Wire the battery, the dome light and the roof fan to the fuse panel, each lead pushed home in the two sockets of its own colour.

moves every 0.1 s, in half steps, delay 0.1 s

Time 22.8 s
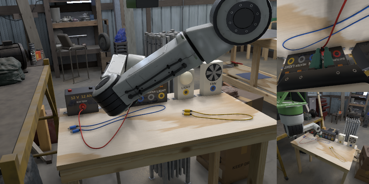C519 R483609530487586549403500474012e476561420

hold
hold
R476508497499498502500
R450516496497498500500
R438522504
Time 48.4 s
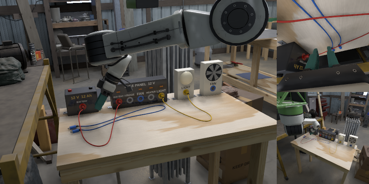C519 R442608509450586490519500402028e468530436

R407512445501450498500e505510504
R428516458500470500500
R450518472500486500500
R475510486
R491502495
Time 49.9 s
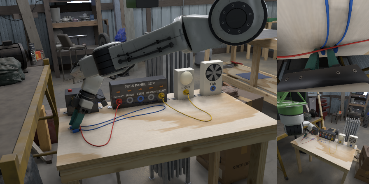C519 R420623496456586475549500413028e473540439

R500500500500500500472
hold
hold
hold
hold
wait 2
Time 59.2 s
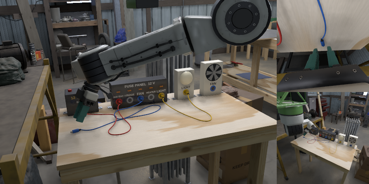C519 R427612488456587476549500413028e466540424

hold
R500498500
hold
hold
R493528496
R487554491499500502500
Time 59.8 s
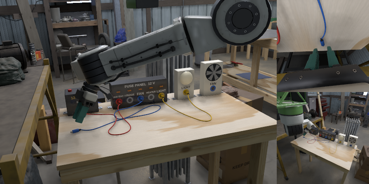C519 R426614488456587476549500413028e467541424

R489554491
R497536497
R500518500
hold
hold
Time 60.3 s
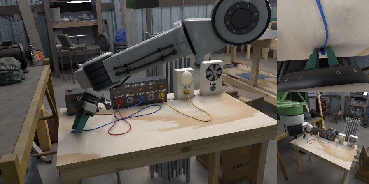C519 R425623487456586475549500413028e469545425

R498498499500500500472
hold
hold
hold
hold
hold
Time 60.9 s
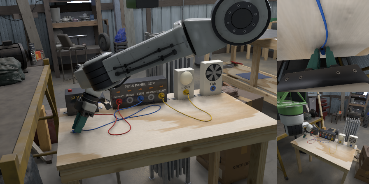C519 R425623487456586475549500413017e469545425

R502500501
hold
hold
hold
R503476500500502500500e491484492
R507450501500506500500e482472484
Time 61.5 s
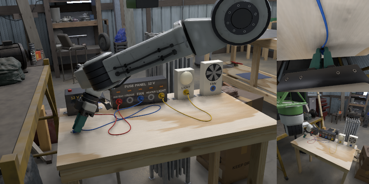C519 R425623487456586475549500413012e469545425

R520432504500518500500e477466469
R536428510501534498500e475464459
R555430516500552500500
R572440521498564499500
R587454526498570499500
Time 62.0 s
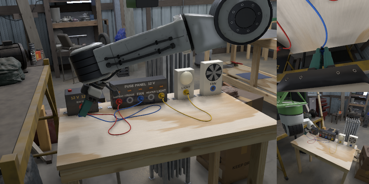C519 R435605490450586491519500402012e463536416

R595462528498574499500e487474467
R601474533498576499500e489472477
R603480534500574497500e492478485
R606486537500574497500e495484493
R606490537501574498500e497486500
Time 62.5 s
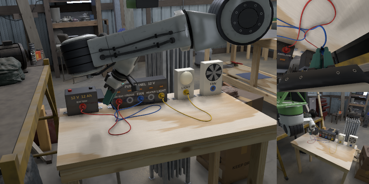C519 R464596500458587527446500416012e459529408

R607494538500576500500e499486510
R607496538498574499500e501488520
R602498536498566499500e503490527
R596500533501556498500e506496532
R597500535501540498500e512504547
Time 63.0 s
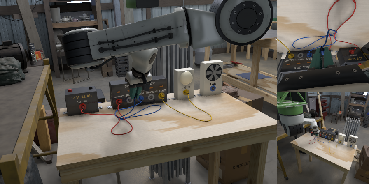C519 R492596510482587546407500464012e460526414

R600502537498522499500e520512568
R602504542500510500500e530516585
R602504544e537516591
R602504544e546520593
R602506544e553520592
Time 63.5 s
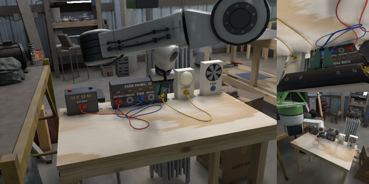C519 R519597521487587548403500474012e468530436

R601506546e560518590
R599506547e567516588
R600508550e572516585
R598508552e577516579
R597510553e581510574
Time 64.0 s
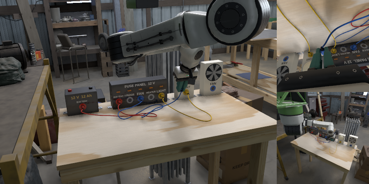C519 R546599535487587548403500474012e486534459

R594514556
R593514561
R589516562e594510556
R584520565e595506549
R575522566e595508541
